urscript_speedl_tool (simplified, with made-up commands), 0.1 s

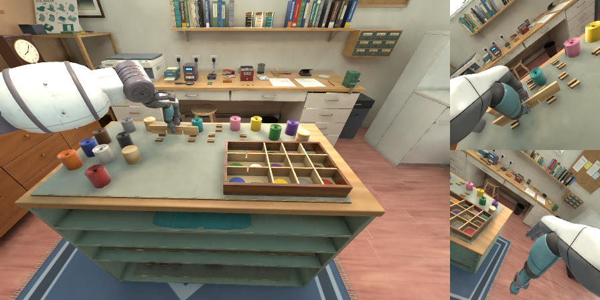R 579 95 210, 0 100 0, 7 0 100, 119, tips 21 -14 152, 30 130 154, 6 130 155. L -212 347 607, 1 100 7, -13 7 -99, 0, tips 21 -47 153, 29 -68 154, 6 -67 155. Base. Head 4 38. Camera 431, 0 61 79, 100 0 0

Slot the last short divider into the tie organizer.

right: speedl(in_tool([0.000, 0.000, 0.000, 0.00, 0.00, 0.00]), a=5)
right: rq_move(0)
right: set_thumb([0.000, 0.000, 0.000])
right: set_index([0.000, 0.000, 0.000])
right: set_middle([0.000, 0.000, 0.000])
left: speedl(in_tool([0.135, 0.045, -0.092, 0.00, 0.08, 0.70]), a=5)
left: rq_move(255)
left: set_thumb([0.000, 0.000, 0.000])
left: set_index([0.000, 0.000, 0.000])
left: set_middle([0.000, 0.000, 0.000])
set_base([0.000, 0.000, 0.00])
set_head([0.00, 0.00])
